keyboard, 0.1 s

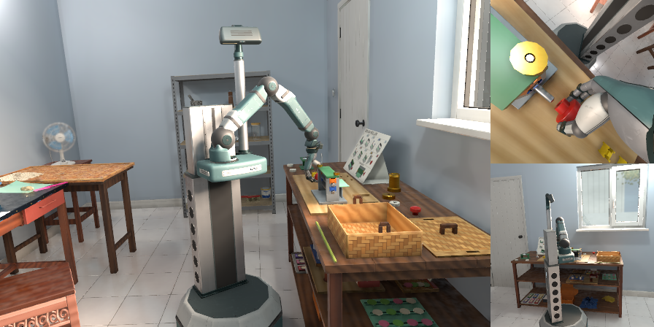R 375 469 1869, 61 79 0, -79 61 1, 45, tips 16 17 124, 25 74 125, 5 80 125. Base. Camera 543, -1 20 98, 100 5 0

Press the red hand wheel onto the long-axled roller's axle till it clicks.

> x15
